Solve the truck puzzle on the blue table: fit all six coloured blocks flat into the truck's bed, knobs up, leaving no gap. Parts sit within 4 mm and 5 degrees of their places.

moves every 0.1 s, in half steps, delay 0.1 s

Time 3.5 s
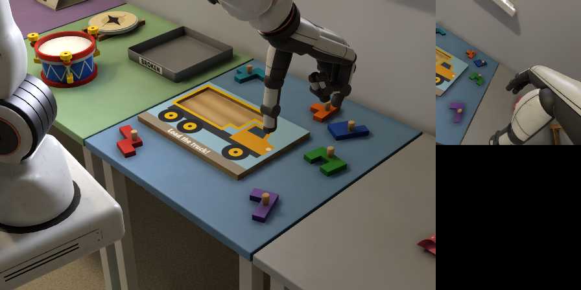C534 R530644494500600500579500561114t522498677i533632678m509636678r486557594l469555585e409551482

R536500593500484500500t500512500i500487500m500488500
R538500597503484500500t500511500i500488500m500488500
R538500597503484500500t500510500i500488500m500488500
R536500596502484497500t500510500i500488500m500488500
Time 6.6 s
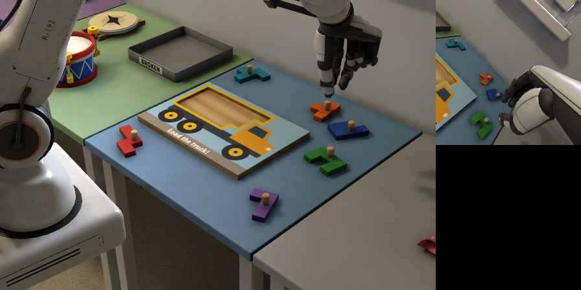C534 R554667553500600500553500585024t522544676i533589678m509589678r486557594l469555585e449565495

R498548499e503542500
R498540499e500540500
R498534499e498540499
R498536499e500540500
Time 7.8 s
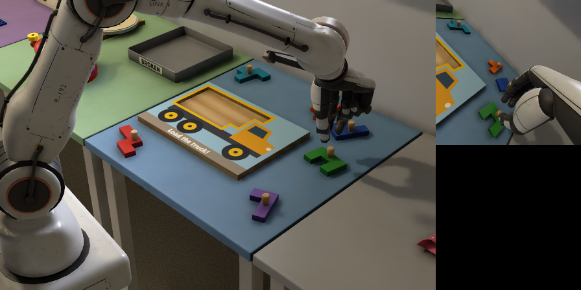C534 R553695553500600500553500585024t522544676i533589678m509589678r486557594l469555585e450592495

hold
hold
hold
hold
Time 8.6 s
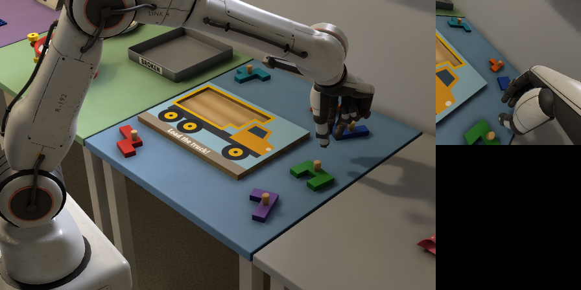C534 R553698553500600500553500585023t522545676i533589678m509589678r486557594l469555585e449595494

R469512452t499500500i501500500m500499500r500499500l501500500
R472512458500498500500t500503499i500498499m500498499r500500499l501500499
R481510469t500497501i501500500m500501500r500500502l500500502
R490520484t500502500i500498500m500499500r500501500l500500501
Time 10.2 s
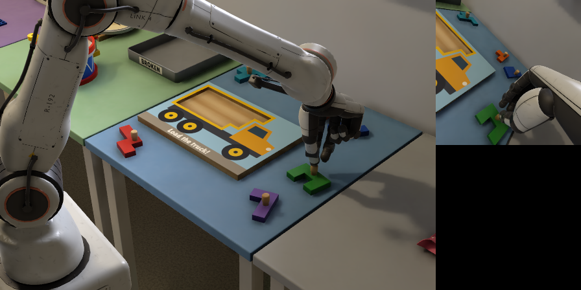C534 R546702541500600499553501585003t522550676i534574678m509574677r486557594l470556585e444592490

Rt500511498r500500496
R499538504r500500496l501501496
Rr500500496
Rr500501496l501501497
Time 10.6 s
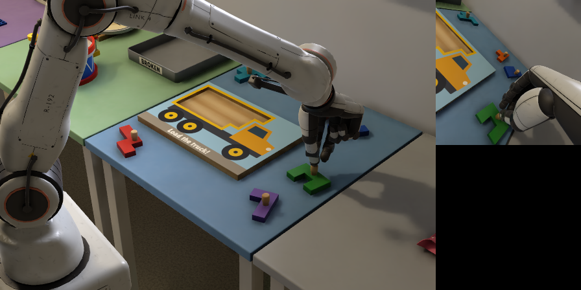C534 R546702541500600499553501585000t522552676i533571676m509573676r486557589l470557580e444592490

Rr500501496l500501497
Rr500501496l500501497
R502502501500500500500r499501496l500501497
Rr499501497l500501497
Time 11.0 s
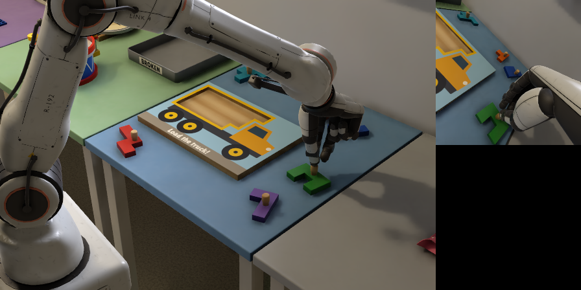C534 R546702541499600499553501585000t522552676i533571676m509573676r486558584l470558576e444592490

Rr499501497
Rm500499500r500502498l500501498
hold
R498498499500500500500i499498500r500502499
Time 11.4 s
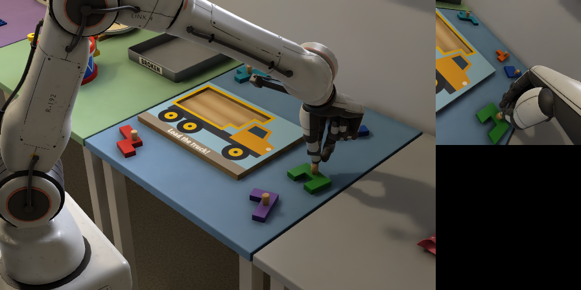C534 R546702541499600498553502585000t522558675i533572677m509573676r486559580l469559573e444592490

hold
Rt500504499
Rt500505499i500497499m500499500
Rl499500500
Rt500501500i500501500m500503501r500499502l500499502
Rt500493501i501510501m500510502r500497508l501495504
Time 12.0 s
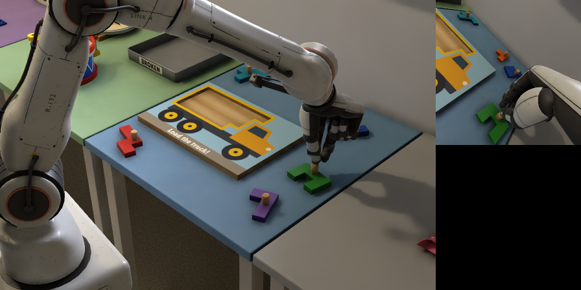C534 R546702541499600498553502585000t522558675i533572677m509573676r486561579l469560572e444592490

Rt499487501i500515501m500514501l501497510
Rt499486501i500514500m500513501r500498511l501498506
Rt500489501l501500504
Rt500496500r500500505l501500502
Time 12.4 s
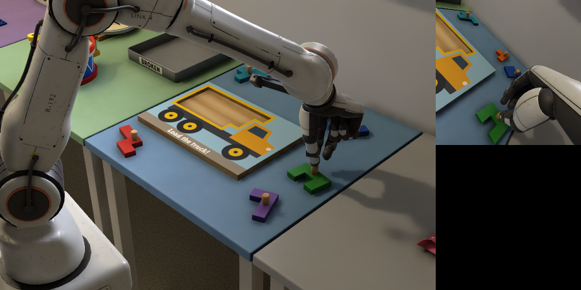C534 R546702541499600498553502585017t521547676i534586678m509586677r486557588l469556580e444592490

Rr500500502l501500502
Rt500501500l501500503
R498494499504498498500
R497488500
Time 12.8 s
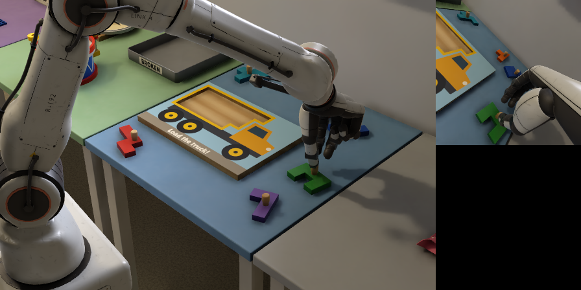C534 R546702541499600498553502585024t521543676i533589677m509589678r486557594l470556583e444592490

R497474500501500498500l500500501
R498464499
R498472499
hold
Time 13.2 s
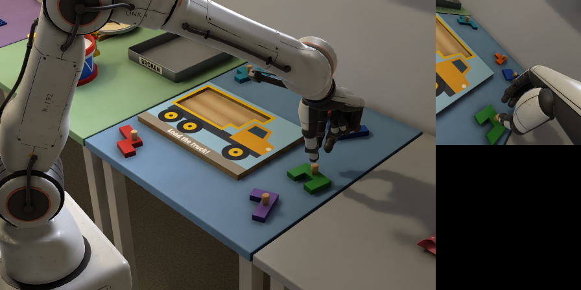C534 R546697541500600500553500585024t521544677i533589678m509589678r486557594l470555584e441591490

hold
hold
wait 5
R494514495t500503500i500497501m500497500
R489526488t500504499i500500501m500498499r500500499l500500499
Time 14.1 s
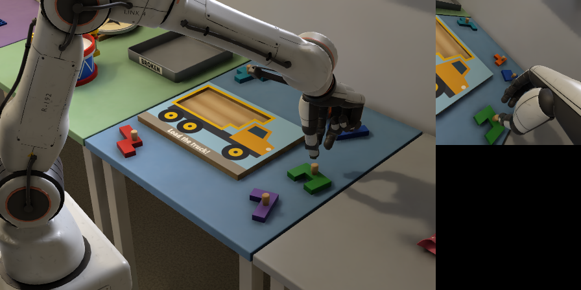C534 R546696541500600500553500585024t521544677i533589677m509589678r486557594l470555585e441591489

R487528484t500502500i500499500m500498500r499500500l501500500
R488522486t500501500i500498500m500499500
R493526492t500504499i500496499m500498499r500501498l501500499
R497532498t500503500i500496500m500497500r501500500l500500501
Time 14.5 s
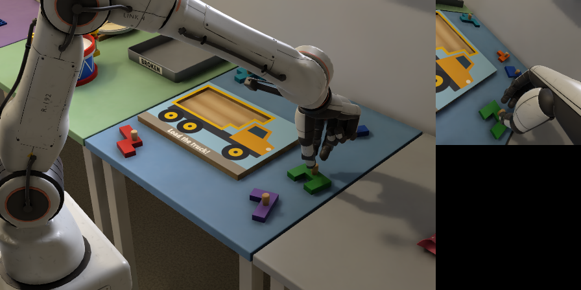C534 R544702539500600500553500585019t521546676i533587678m509587678r485557594l470555584e441591489

R498528499t500503500i500495500m500496500
R498518499t500502501i500496500r500500501l500500501
R498508499501500498500t500503500i500495500m500496500
Rt500499500i500495500m500496500
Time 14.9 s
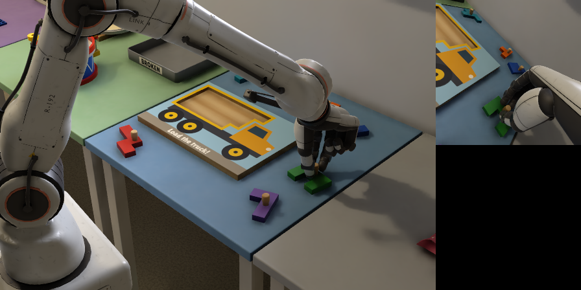C534 R544708538500600500553500585011t522550676i534581678m509583678r486557594l470555585e444592489

Ri500495500m500496500
Ri500494500m500501500
Rt500505499i500499499m500499499
Rt500509498i500501499m500498499r500500497l500500497
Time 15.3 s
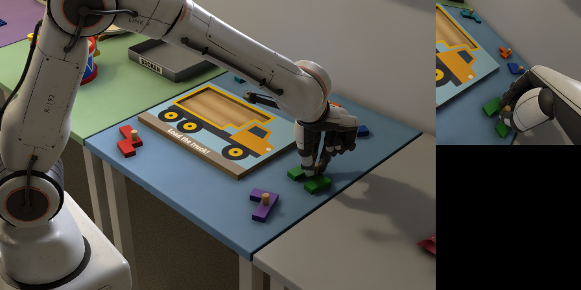C534 R544708539501600501553499585008t522548677i534576678m509580678r486557594l470555585e444592489

Rt501513497i499499498m500495498r500500496l501500496
Rt501511497r500500496l501501496
Ri499497499r500500496l501501496
Rt500509497r500500496l501501496
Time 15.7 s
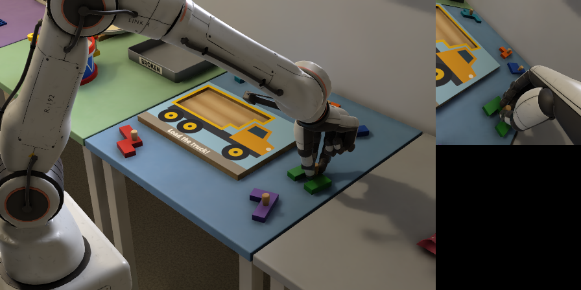C534 R544708538500600501553499585005t522551676i533576677m509580678r486557590l470556581e444592489

R497498500r500501496
R496482502r500501496l500501497
R496460505500498500500r499501496l500501497
R489438514500492500500
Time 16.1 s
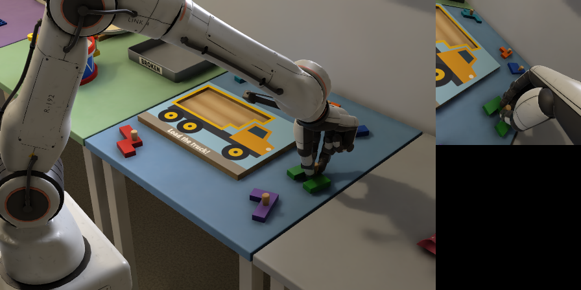C534 R544707538500600500553499585005t522552676i533576677m509581678r486558585l470557577e443592489

R478432524500484500500t500508498m499494498r499501497l500501497
R468452536500476500500
R460480547499470502500
R454496555500466503500i500498500r500502498l500501499
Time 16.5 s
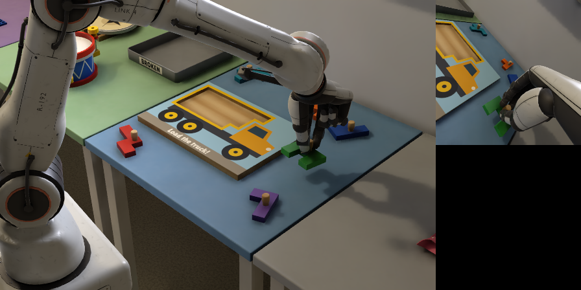C534 R539695544501600501543499590005t522552676i533576677m508581678r486558581l469559574e438590489

R451498555500464503500
R451498555502464501500
R451498558502464501500
R451500558502464501500
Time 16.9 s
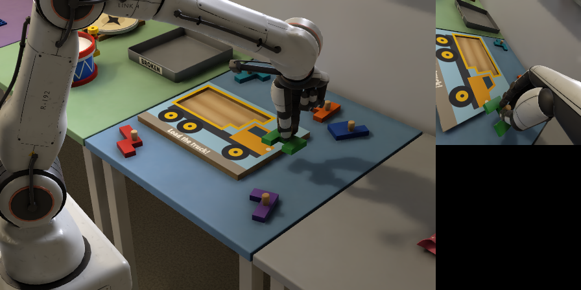C534 R529694556501600500518500598004t522552676i534576678m508581678r486560580l469560573e438590492

R452500557502464501500
R452500557502464501500
R449500557500464503500
R451500555500464503500
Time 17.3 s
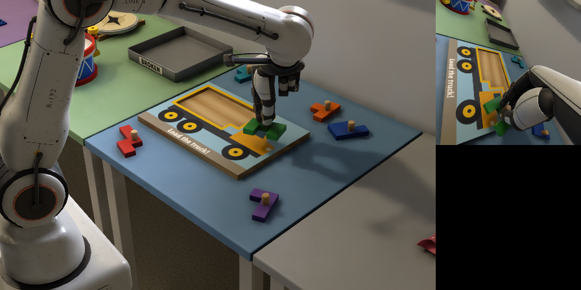C534 R519694569501600500490500599004t522552676i534576678m508581678r486560580l469560573e440592496

R452498557502464501500
R452498557502464501500
R449498557502464501500t499507497m500494496r500501499
R451498555502464501500
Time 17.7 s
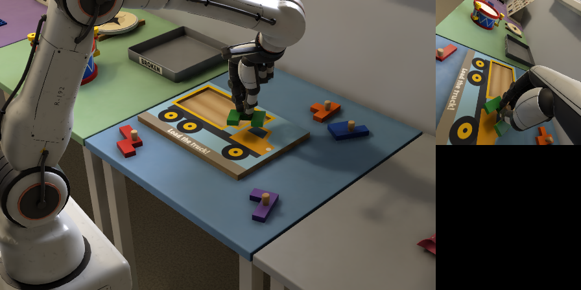C534 R508694582501600500463501593004t522552676i534576678m508581678r486560580l469560572e443594503

R454498555500464503500
R454500555500466503500
R452500557502466501500
R452498557502466501500
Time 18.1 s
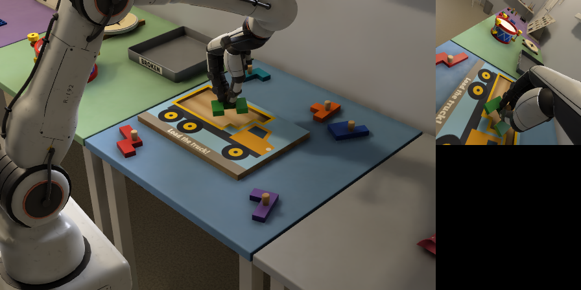C534 R498694595500600500439501579004t522552676i534575678m508580677r486561579l469560572e446598511

R452498557502464501500
R454498555502464501500
R452498554500466503500
R453504552500468503500
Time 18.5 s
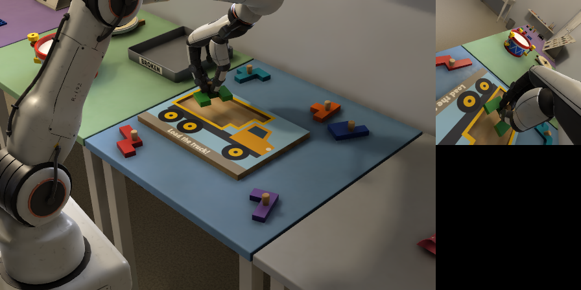C534 R487694607500600500420500559004t522552675i534575678m508580677r486561579l469560572e447603521

R459512549500468500500
R466524539500474500500t498507499
R475532528502482501500
R486530514502490501500
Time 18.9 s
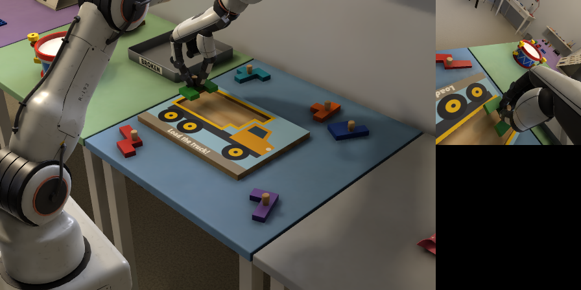C534 R478697618500600499408501539004t522552676i534575678m508580677r486561579l469560572e449611532

R495520503502496501500
R498510499
hold
hold
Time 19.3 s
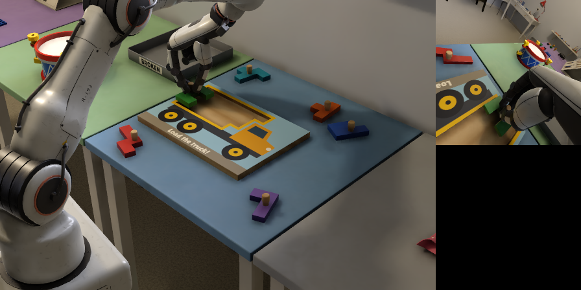C534 R476703621499600500406500534005t522552676i534575678m508580677r486561579l469560572e449614535

hold
hold
hold
R500496497
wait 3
